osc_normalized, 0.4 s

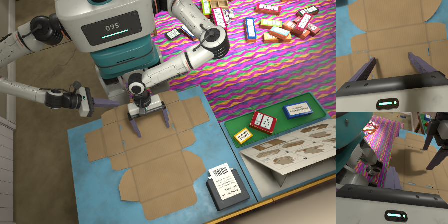R 253 -111 54, -1 76 -65, 100 6 5, 0. L 425 21 34, 32 0 -95, 2 -100 0, 120. Base. Camera 811 48 917, -45 6 -89, 30 95 -9

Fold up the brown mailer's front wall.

[-0.189, 0.133, -0.268, 0.036, 0.059, -0.058, 0.99, 0.000, 0.001, -0.157, 0.000, 0.000, 0.000, -0.88, 0.000, 0.000, 0.000]
